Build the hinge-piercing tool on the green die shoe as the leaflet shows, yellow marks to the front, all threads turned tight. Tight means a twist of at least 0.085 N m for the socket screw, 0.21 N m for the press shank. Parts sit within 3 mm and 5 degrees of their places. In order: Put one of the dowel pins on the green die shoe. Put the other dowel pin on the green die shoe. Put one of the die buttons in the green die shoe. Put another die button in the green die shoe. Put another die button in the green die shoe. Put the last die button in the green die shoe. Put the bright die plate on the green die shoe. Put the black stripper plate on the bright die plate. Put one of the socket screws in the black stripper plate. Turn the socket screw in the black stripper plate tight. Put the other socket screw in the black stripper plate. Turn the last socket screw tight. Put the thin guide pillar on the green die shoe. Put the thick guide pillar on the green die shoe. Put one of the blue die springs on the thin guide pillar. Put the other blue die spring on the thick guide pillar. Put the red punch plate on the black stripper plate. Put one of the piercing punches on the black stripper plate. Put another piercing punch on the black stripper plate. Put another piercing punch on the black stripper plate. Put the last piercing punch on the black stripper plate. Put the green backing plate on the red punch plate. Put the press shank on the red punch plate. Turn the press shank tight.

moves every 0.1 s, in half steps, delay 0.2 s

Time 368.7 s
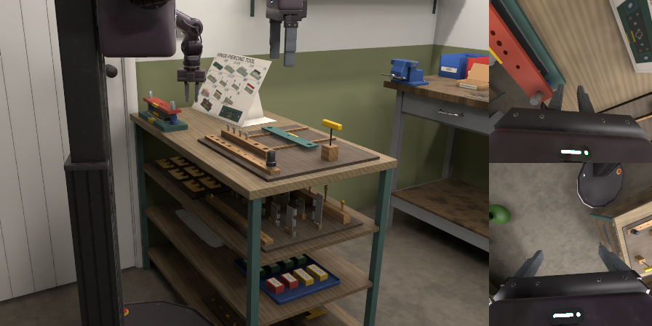C519 R516538511500600500483500599110e450451478 L452611748499600500599501484026e399502717

L584506403500562500500
L582506401500566500500
L578506400500566500500
L570506404498558498500
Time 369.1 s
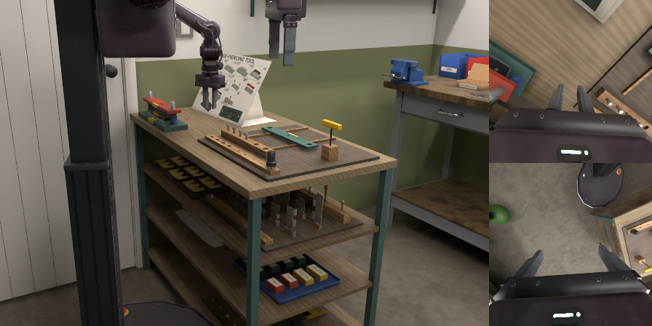C519 R516538511500600500483500599110e450451478 L471613727499600501582502442026e412501720

L558504413498548498500
L544502432500536500500
L529500454500524500500
L515500474500514498500
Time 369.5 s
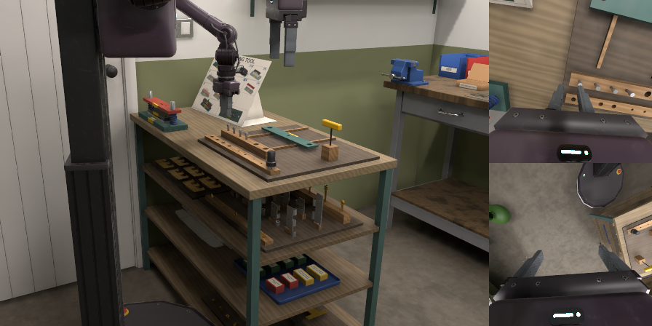C519 R516538511500600500483500599110e450451478 L485615709499600501554501416026e426502722

L504500491
hold
L498498500
hold
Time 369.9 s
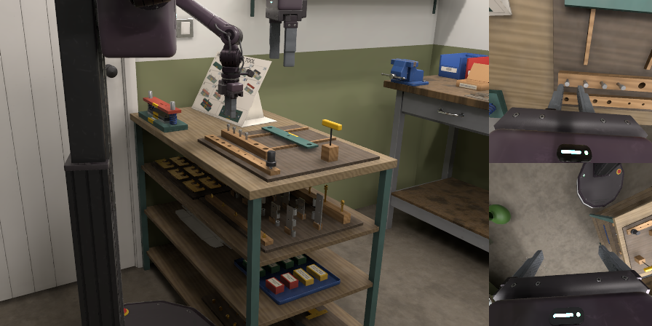C519 R516538511500600500483500599110e450451478 L487615706500600501549501413026e429502722

hold
hold
L502498498
L502498498
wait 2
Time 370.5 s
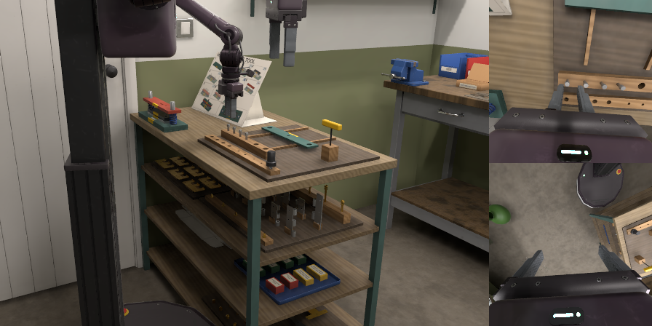C519 R516538511500600500483500599110e450451478 L487615705500600501549501413026e429502722

L494510501
L490522502
L486530503e516502498
L489532505500500500500
